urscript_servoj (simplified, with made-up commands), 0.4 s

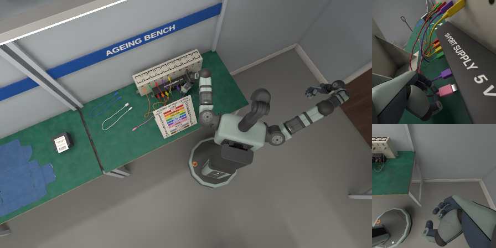R joints 137 38 -28 61 -63 -72 21, 446 -426 1153, -57 43 -71, 82 18 -55, 10, tips 15 24 91, 14 56 92, 5 36 62, -8 34 55. L joints 97 15 -3 74 33 -37 124, 424 442 833, 15 11 -98, 89 -45 9, 0, tips 12 -31 90, 17 -43 92, 5 -38 53, -8 -37 48. Torso joints 826. Base. Camera -381 260 2523, 29 5 -95, 24 -97 2
right: servoj([2.3981, 0.6637, -0.4895, 1.0721, -1.0981, -1.2618, 0.3630])
right: rq_move(224)
right: set_thumb([0.015, 0.024, 0.091])
right: set_index([0.014, 0.056, 0.092])
right: set_middle([0.005, 0.036, 0.062])
right: set_ring([-0.008, 0.034, 0.055])
left: servoj([1.6885, 0.2607, -0.0506, 1.2928, 0.5772, -0.6462, 2.1695])
left: rq_move(255)
left: set_thumb([0.012, -0.031, 0.090])
left: set_index([0.017, -0.043, 0.092])
left: set_middle([0.005, -0.038, 0.053])
left: set_ring([-0.008, -0.037, 0.048])
set_torso([0.826])
set_base([0.000, 0.000, 0.0000])

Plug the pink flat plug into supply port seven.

right: rq_move(225)
right: set_index([0.014, 0.055, 0.092])
left: servoj([1.6697, 0.2560, -0.0588, 1.2456, 0.5815, -0.6774, 2.1645])
left: rq_move(254)
left: set_thumb([0.015, -0.036, 0.088])
left: set_index([0.017, -0.037, 0.088])
left: set_middle([0.005, -0.038, 0.054])
left: set_ring([-0.008, -0.036, 0.047])
set_base([0.000, 0.000, -0.0002])
